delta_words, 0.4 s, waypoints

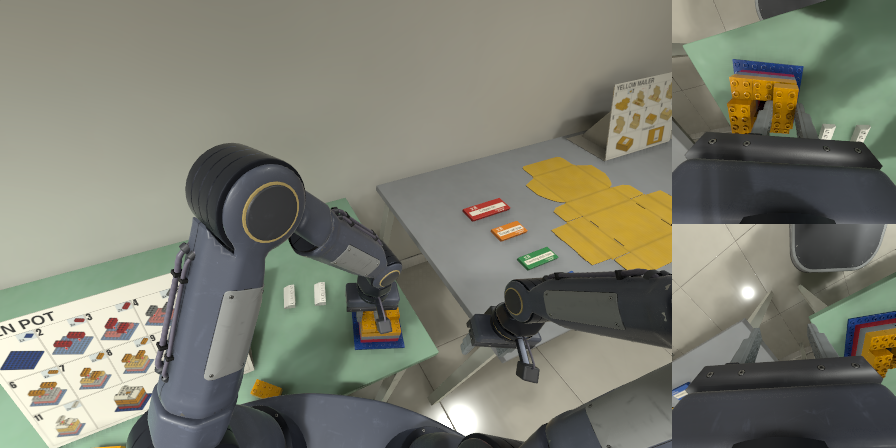R 319 645 217, 0 100 0, -100 0 6, 66. L 77 667 303, 0 100 0, -100 0 -5, 30. Base. Camera 758, 0 74 67, 100 0 0

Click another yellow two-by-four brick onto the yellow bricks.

L left 1 down 12 near 2 close 30 B500500500
